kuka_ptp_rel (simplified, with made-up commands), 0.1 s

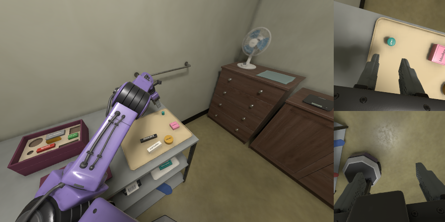R joints 153 -1 -41 78 48 -98 -10, 486 -471 303, 0 0 -100, 0 -100 0, 94. L joints 119 -5 -38 59 77 -74 133, 683 351 123, 28 -17 -94, -49 -87 1, 37. Torso joints 652. Base. Camera 128 34 597, 70 31 -64, 40 -92 0

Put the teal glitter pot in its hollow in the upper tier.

R: PTP_REL {A1 0.09, A2 -0.05, A3 -0.02, A4 0.11, A5 -0.01, A6 0.03, A7 -0.05}
L: PTP_REL {A1 -1.52, A2 -0.57, A3 0.13, A4 -0.03, A5 0.08, A6 3.12, A7 1.17}
